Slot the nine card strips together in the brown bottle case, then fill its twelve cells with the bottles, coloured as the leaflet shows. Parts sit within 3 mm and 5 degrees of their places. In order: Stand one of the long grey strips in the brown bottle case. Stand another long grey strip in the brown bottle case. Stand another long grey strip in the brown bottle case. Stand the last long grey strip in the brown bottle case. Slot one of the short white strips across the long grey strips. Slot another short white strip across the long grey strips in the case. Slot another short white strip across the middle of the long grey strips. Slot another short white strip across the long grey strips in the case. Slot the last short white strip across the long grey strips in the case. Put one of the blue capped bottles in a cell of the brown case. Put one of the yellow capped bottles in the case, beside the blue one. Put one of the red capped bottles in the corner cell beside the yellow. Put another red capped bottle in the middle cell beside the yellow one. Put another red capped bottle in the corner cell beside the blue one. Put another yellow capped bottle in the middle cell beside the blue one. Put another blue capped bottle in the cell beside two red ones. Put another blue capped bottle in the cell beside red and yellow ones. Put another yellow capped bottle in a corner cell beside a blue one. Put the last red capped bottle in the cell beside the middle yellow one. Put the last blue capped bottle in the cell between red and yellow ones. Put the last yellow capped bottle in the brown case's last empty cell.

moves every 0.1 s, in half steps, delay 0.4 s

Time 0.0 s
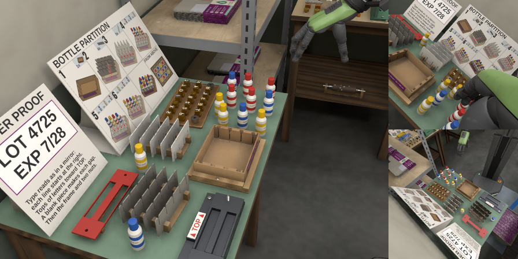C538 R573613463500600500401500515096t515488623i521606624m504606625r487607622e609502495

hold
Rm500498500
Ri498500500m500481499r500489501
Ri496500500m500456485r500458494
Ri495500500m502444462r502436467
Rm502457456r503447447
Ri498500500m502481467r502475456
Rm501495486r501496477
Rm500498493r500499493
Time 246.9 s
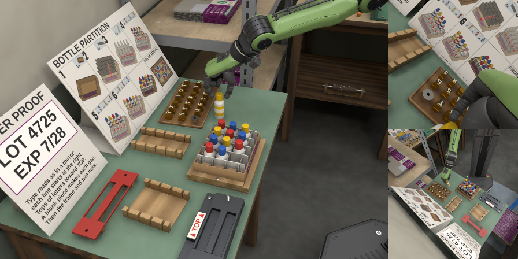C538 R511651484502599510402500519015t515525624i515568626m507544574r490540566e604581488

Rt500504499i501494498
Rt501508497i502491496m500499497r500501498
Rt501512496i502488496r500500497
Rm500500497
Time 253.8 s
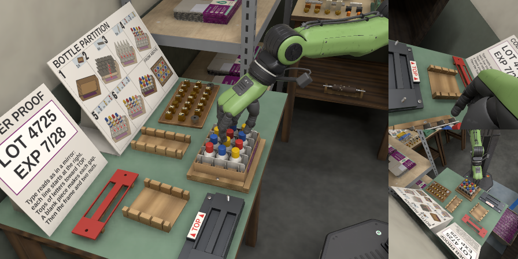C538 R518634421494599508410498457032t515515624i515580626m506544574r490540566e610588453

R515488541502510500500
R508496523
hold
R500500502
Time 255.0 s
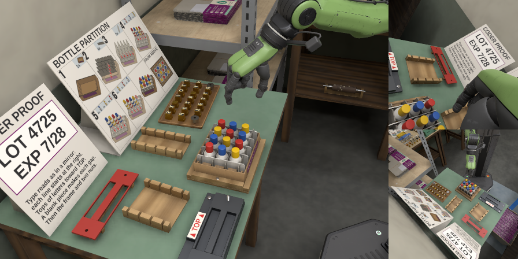C538 R524622436494599511405498469039t515509624i515584626m506544574r490540566e616589466

hold
hold
hold
hold
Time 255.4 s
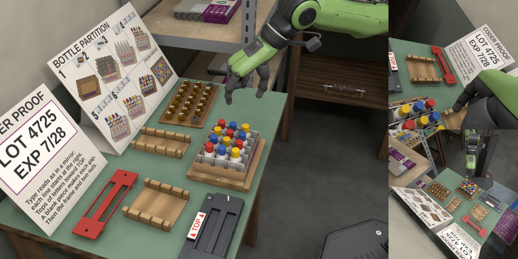C538 R524622436494599511405498469039t515509624i515584626m506544574r490540566e616589466

done
